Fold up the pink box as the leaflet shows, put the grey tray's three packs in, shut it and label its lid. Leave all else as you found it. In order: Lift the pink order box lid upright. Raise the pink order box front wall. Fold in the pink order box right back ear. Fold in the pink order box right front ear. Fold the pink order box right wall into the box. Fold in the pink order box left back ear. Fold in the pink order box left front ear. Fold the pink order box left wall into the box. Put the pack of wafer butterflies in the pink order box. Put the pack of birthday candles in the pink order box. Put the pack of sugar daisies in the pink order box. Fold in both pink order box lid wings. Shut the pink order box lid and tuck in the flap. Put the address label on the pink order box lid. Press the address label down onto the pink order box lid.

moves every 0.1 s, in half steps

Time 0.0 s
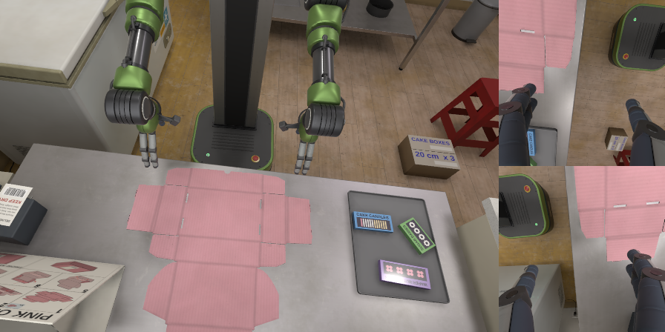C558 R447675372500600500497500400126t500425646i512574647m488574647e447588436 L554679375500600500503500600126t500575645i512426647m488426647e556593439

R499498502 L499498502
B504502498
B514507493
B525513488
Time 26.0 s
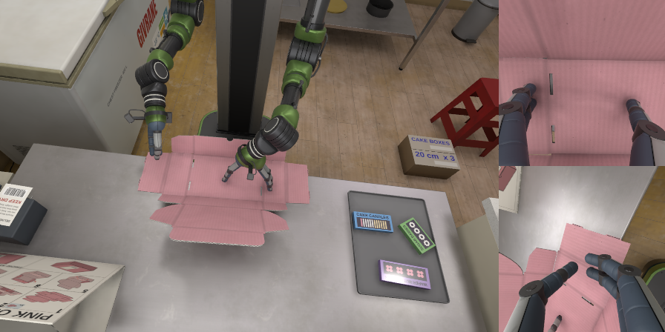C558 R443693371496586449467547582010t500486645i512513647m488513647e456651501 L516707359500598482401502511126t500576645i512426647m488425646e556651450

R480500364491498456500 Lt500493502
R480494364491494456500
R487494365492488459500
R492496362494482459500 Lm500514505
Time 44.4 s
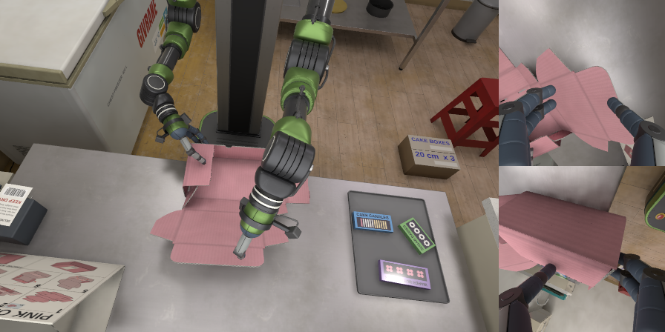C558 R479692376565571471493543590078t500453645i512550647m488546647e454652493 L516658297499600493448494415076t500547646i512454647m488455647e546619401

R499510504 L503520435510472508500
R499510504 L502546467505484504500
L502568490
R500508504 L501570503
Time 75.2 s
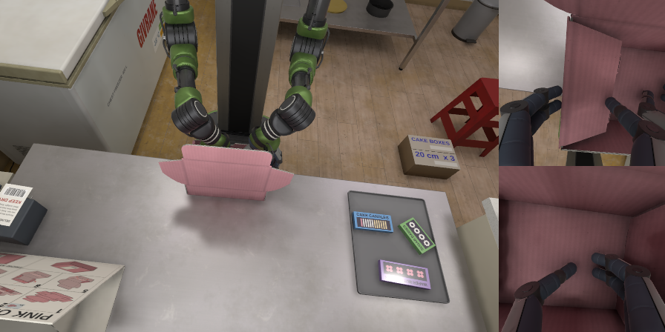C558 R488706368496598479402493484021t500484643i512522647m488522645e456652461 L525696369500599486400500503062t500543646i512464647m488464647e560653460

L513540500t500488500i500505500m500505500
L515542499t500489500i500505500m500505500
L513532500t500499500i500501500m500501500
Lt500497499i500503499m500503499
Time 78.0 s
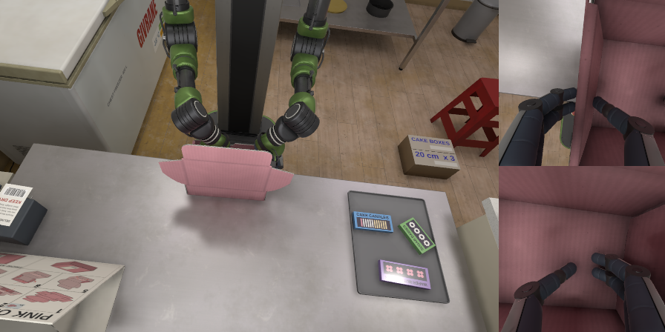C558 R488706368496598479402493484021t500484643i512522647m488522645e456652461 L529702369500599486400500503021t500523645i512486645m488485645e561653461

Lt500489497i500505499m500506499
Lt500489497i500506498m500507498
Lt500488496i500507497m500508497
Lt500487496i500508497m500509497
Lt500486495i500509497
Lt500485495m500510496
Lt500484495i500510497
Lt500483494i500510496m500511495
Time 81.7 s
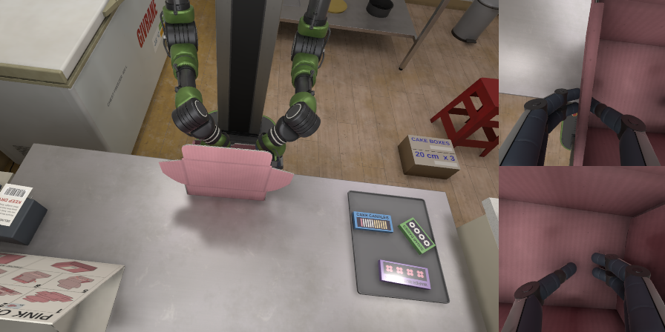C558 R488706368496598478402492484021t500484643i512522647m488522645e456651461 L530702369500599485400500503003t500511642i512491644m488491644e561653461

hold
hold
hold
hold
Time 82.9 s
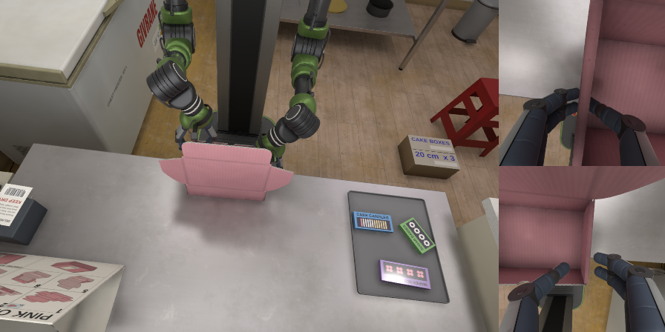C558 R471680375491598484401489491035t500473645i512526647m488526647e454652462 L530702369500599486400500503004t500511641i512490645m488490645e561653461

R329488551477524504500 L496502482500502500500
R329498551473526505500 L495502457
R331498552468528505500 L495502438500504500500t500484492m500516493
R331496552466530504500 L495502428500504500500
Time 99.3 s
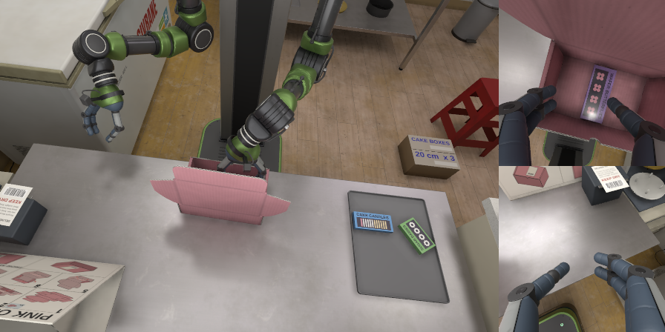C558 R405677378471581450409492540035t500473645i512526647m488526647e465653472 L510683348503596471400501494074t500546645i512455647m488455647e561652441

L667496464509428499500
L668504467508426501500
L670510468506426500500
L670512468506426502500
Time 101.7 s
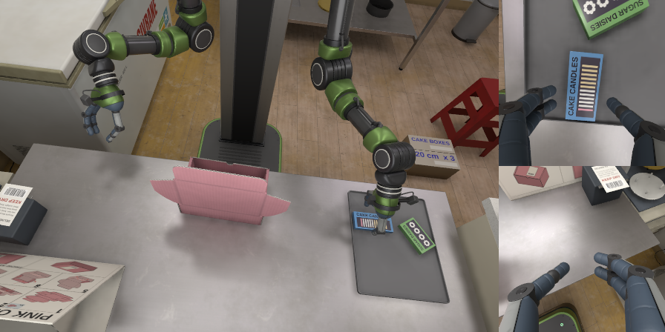C558 R406677378471581450409492540035t500473645i512526647m488526647e465653472 L611701330517599499492500400071t500544645i512456646m488456647e576650430

L501548503t500495500i500505500
Lt500495500i500505500m500505500
Lt500495500i500505500m500505500
Lt500495500i500505500m500505500
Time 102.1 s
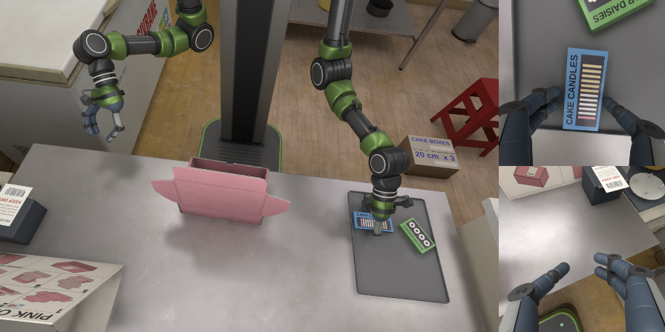C558 R405677378471581450409492540035t500473645i512526647m488526647e465653472 L611705330517598499492500400060t500539645i512462647m488461647e576650431

Lt500495500i500505500m500505500
Lt500495500i500505500m500505500
Lt500495500i500505500m500505500
Lt500499500i500501500m500505500
Lt500501500m500505500
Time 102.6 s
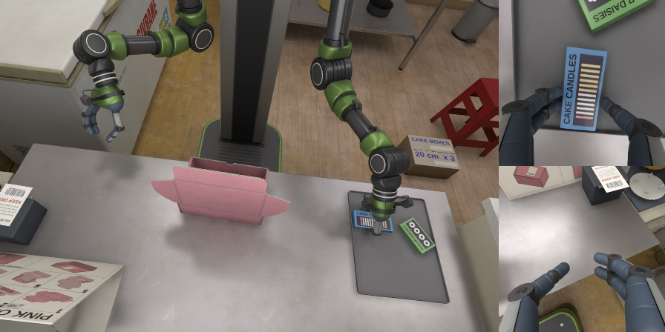C558 R405677378471581450409492540035t500473645i512526647m488526647e465653472 L611705330517598499492500400053t500534646i512465647m488464647e576650430

Lt500499500i500501500m500501500
Lt500494499i500504499m500503499
L500492500t500490498i500507499m500505499
L500482500t500488498i500508499m500507499
L499464502t500490498i500508499m500508499
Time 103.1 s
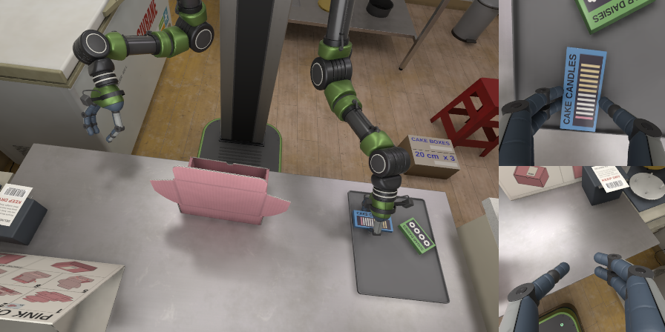C558 R405677378471581450409492540035t500473645i512526647m488526647e465653472 L611705330517598499492500400051t500533645i512466646m488465646e576650430

L499450502i500509499
L501456503
L501470503
hold
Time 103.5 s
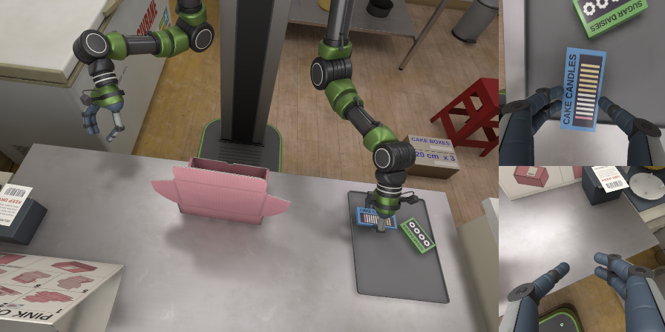C558 R405677378471581450409492540035t500473645i512526647m488526647e465653472 L611698330517598498492500400050t500532645i512466647m488465646e576650430

hold
hold
hold
L451488511502524501500
L402478523504548500500
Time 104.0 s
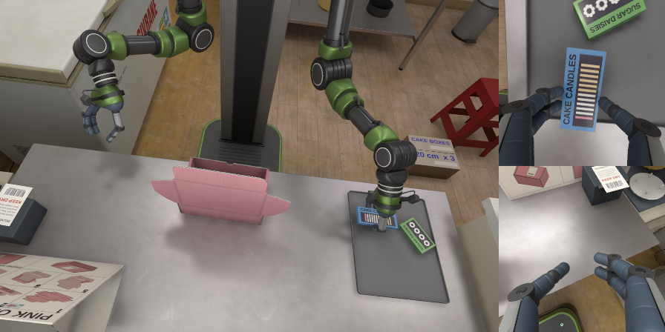C558 R406677378470581450409492540035t500473645i512526647m488526647e465653472 L611697330517598498491500400050t500532645i512466647m488465646e576650431

L361470535506568500500
L344464540506578500500
L340464545506582502500
L338464544505584504500
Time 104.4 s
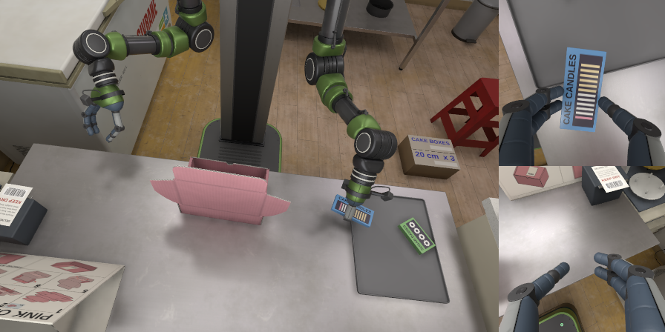C558 R405677378470581450409492540035t500473645i512526647m488526647e465653472 L592693335517598496460503409050t500532645i512466647m488465646e571652437

L340464545505586504500
L339464547502586505500
L339462547500588504500
L339462548500588506500
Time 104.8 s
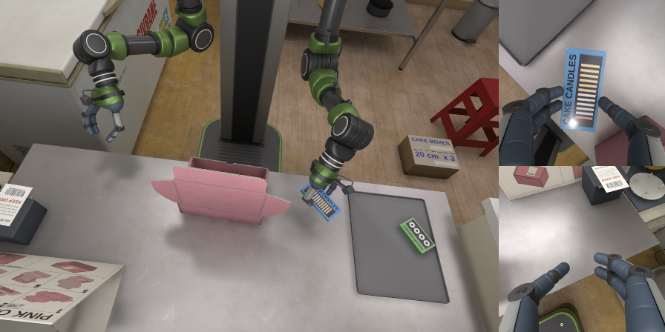C558 R405677378470581450409492540035t500473645i512526647m488526647e465653472 L564687342512599490420504440050t500532645i512466647m488465646e568652441

L341462549498590506500
L341466549498590506500
L341472549496590505500
L344476546494586504500
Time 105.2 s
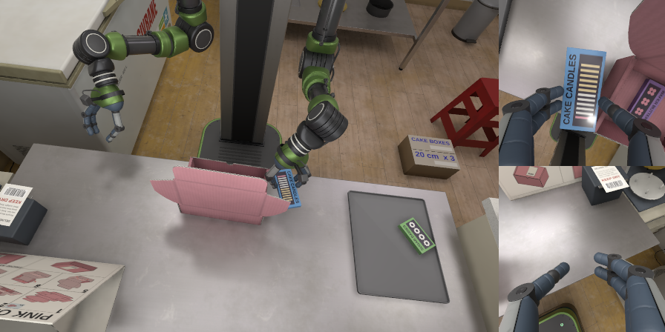C558 R405677378471581450409492540035t500473645i512526647m488526647e465653472 L539682348504599485401502483050t500532645i512466647m488465646e565652441

L360486533494564504500
L378496518
L392502504499516502500
L401506497
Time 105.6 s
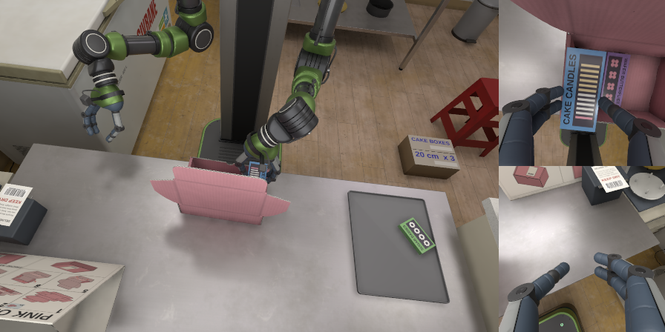C558 R405677378471581450409492540035t500473645i512526647m488526647e465653472 L518681352499598482401501510050t500532645i512466647m488465646e562652438

L408512495
L414520496
L429536497
L441554497
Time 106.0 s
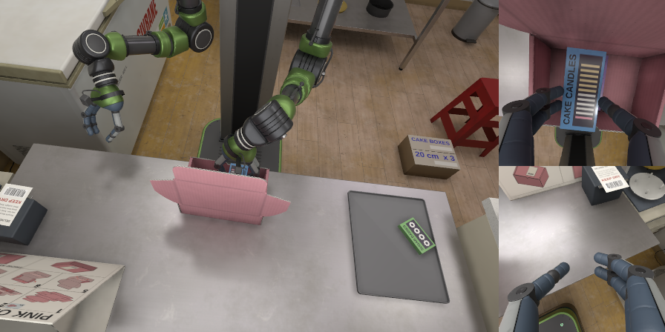C558 R405677378471581450409492540035t500473645i512526647m488526647e465653472 L505684350499598483401501511050t500532645i512466647m488465646e558650434

L460570498
L475580499
L487574500
L496562500
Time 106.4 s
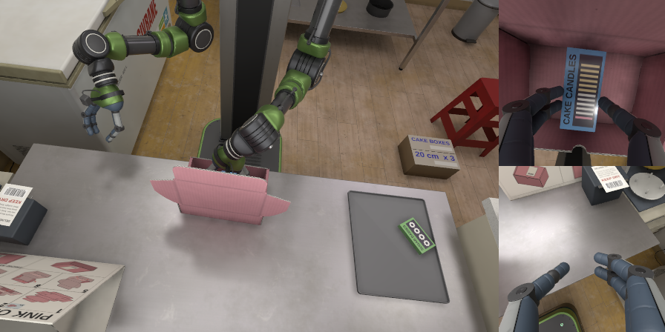C558 R405677378471581450409492540035t500473645i512526647m488526647e465653472 L499695350499599483401501511050t500532645i512466647m488465646e556650434

L499540502
hold
hold
hold
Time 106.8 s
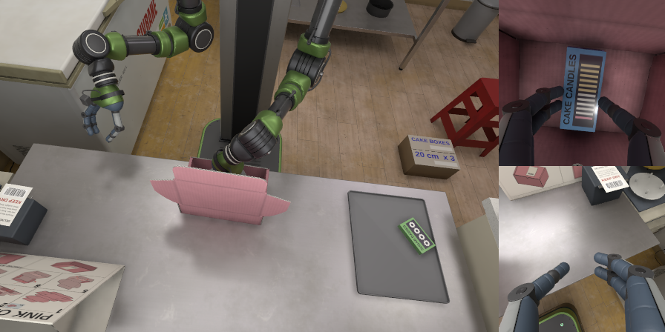C558 R405677378471581450409492540035t500473645i512526647m488526647e465653472 L499700350499598483401500511050t500532645i512466647m488465646e557650434

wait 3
L502500501
hold
hold
L502498501
hold
hold
Lt500496499i500505499m500504499
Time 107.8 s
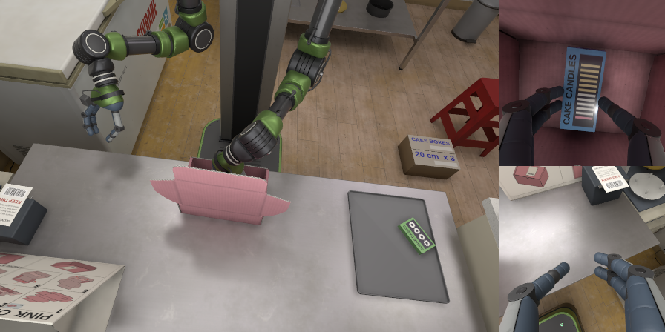C558 R405677378471581450409492540035t500473645i512526647m488526647e465653472 L499701350498598483401500511050t500532645i512466647m488465646e557650434

Lt500501500i500501500m500501500
Lt500501500i500498500m500498500
Lt500502500i500497500m500497500
Lt500503500i500496500m500496500
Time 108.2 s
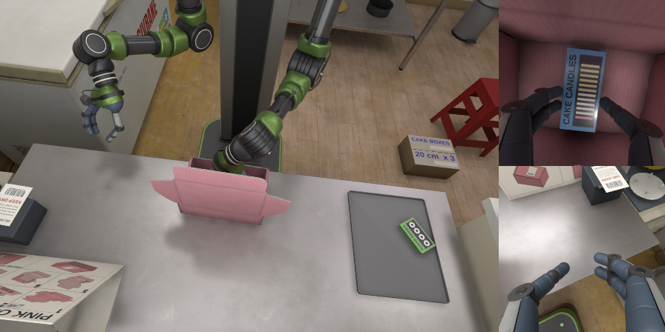C558 R405677378471581450409492540035t500473645i512526647m488526647e465653472 L499701350498598483401500511054t500535645i512464647m488463646e557650434

Lt500509500i500493500m500493500
Li500494500m500495500
Li500496500
hold
hold
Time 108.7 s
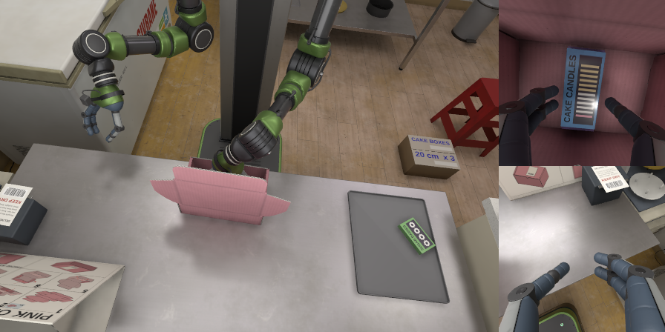C558 R405677378471581450409492540035t500473645i512526647m488526647e465653472 L499700350498598482401500511068t500543645i512458647m488458646e557650434

L501486503
L501462503
L502436501
L502412501
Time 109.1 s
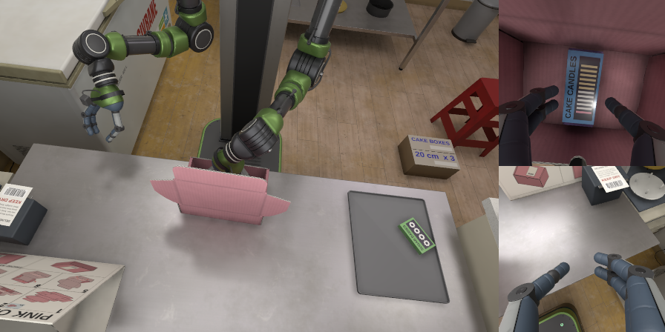C558 R405677378471581450409492540035t500473645i512526647m488526647e465653472 L499698350498598482401500511068t500543645i512458647m488458646e557650434

L530410500505506498500t500503500i500497500m500497500
L580426502512516490500
L630450500518520487500i500497500m500497500
L663468497518518487500
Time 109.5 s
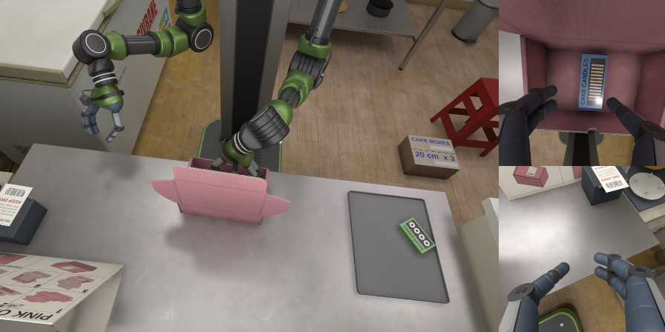C558 R405677378471581450409492540035t500473645i512526647m488526647e465653472 L508685350501599487401503516073t500546645i512456647m488456646e557650432

L679480490512508492500
L684490483505496493500
L683498474498484495500
L681504467493474495500
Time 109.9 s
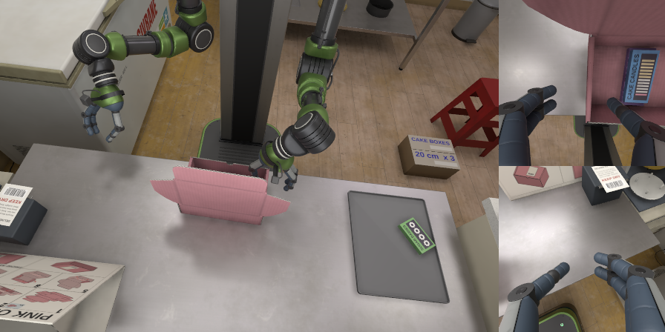C558 R405677378471581450409492540035t500473645i512526647m488526647e465653472 L532682348504600491402505519074t500546645i512455647m488455646e564650431

L679510460489466496500
L679512456489462496500
L678514453488462498500
L678514452490462498500
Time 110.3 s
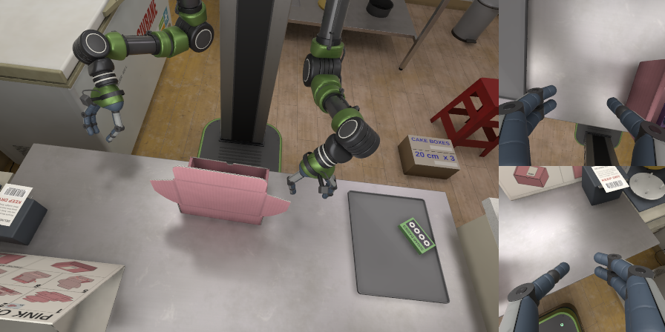C558 R405677378471581450409492540035t500473645i512526647m488526647e465653472 L562684341507599487400507499074t500546645i512455647m488455646e569650432

L680512454494466500500
L679510456495470502500
L681508457499472504500
L680506459498474506500
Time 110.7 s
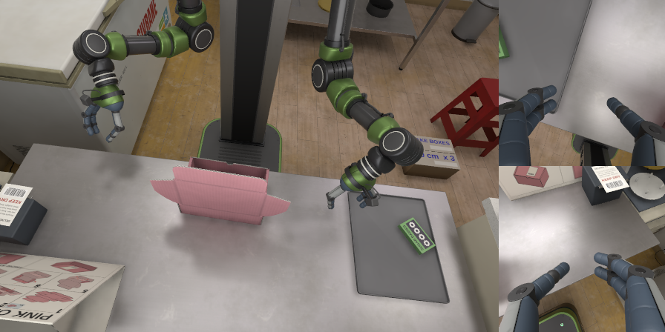C558 R405677378471581450409492540035t500473645i512526647m488526647e465653472 L590686334508599485402505482074t500546645i512455647m488455646e577648426

L681506461500474506500
L679504460498472506500
L679504462497472503500
L679504462495470502500
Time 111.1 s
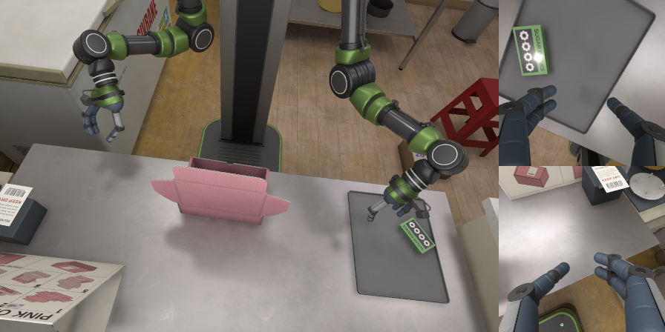C558 R406677378471581450409492540035t500473645i512526647m488526647e465653472 L618687327506599486405502468074t500546645i512455647m488455646e589642416

L664502467496472500500
L640500474496476500500
L601500482496484499500
L559498492498490499500
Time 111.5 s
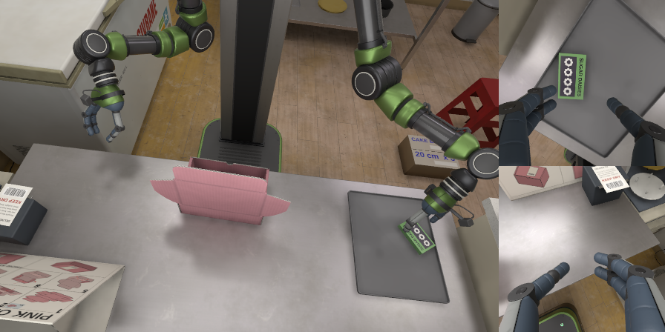C558 R406677378470581450409492540035t500473645i512526647m488526647e465653472 L641688323507599485410500456074t500546645i512455647m488455646e602634409

hold
hold
hold
hold
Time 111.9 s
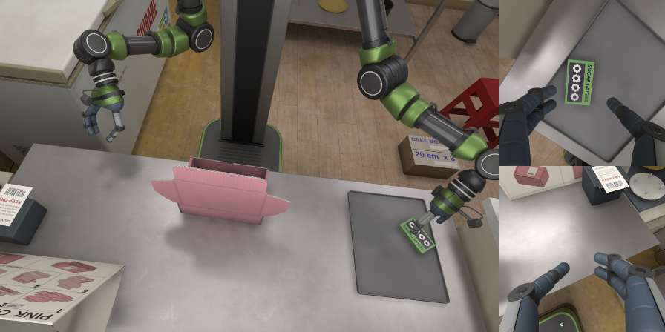C558 R406677378470581450409492540035t500473645i512526647m488526647e465653472 L644688322508599485411500454074t500546645i512455647m488455646e604632408

hold
hold
L497498501
L496498500
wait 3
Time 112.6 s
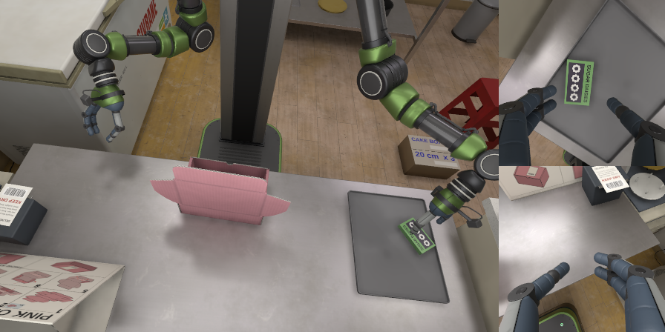C558 R406677378470581450409492540035t500473645i512526647m488526647e465653472 L644688322508599485411500454074t500546645i512455647m488455646e603632408

hold
L505530504t500502500i500498500m500498500
L511562506
L512590507
L509596504t500495500i500504500m500505500
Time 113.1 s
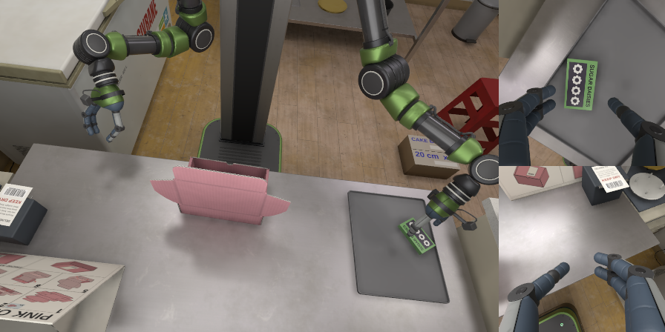C558 R406677378470581450409492540035t500473645i512526647m488526647e465653472 L645695323508599485411500454077t500548645i512454647m488453646e605631408

L505576504
L501546503t500494500i500505500
Lt500495500i500505500m500505500
Lt500495500i500505500m500505500
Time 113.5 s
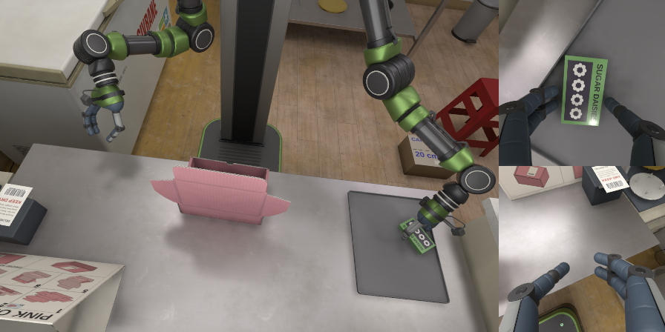C558 R406677378470581450409491540035t500473645i512526647m488526647e465653472 L646705323508599485411500454067t500542645i512458647m488458646e606629406

Lt500495500i500505500m500505500
Lt500495500i500505500m500505500
Lt500495500i500505500m500505500
Lt500495500i500505500m500505500
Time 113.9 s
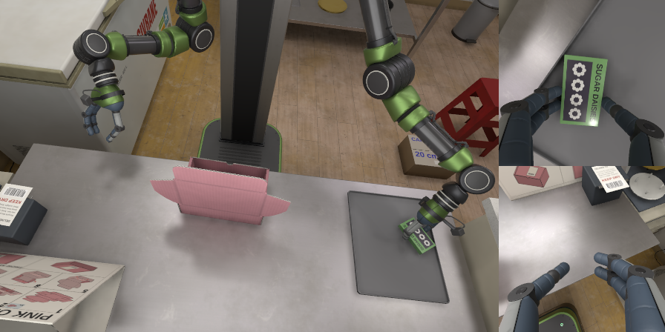C558 R406677378470581450409492540035t500473645i512526647m488526647e465653472 L646705323508599485411500454055t500536645i512464647m488464647e606629406

Lt500500501i500501500m500501500
Lt500496500i500503500m500503500
Lt500492499i500506499m500505500
Lt500489498i500508499m500507499
L499492502m500508499
L499482502t500490498i500510499m500509499
L499464502i500510498
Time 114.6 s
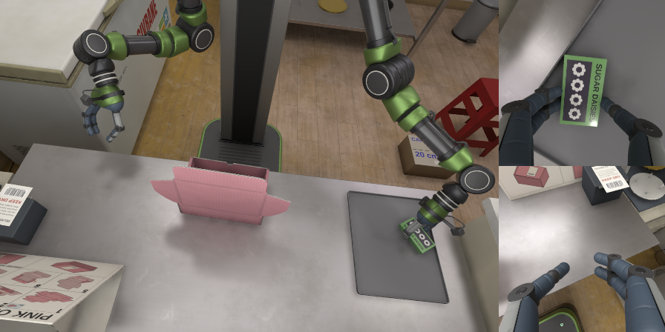C558 R406677378470581450409492540035t500473645i512526647m488526647e465653472 L646705323508599485411500454053t500534645i512464647m488464646e606629406

L499448502498500499500
L499454504
hold
hold
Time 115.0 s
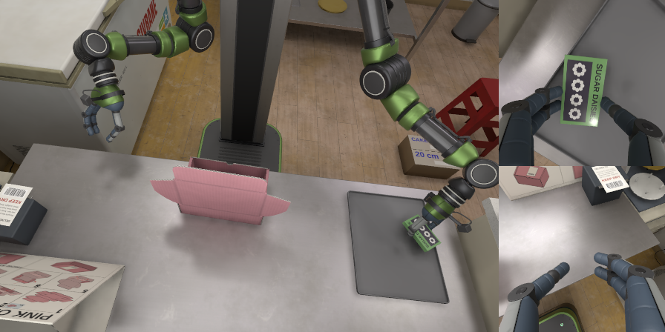C558 R406677378470581450409492540035t500473645i512526647m488526647e465653472 L646698323508598484411500454053t500534645i512465647m488465647e605631408

L499494502
hold
hold
hold
L445492511502508501500
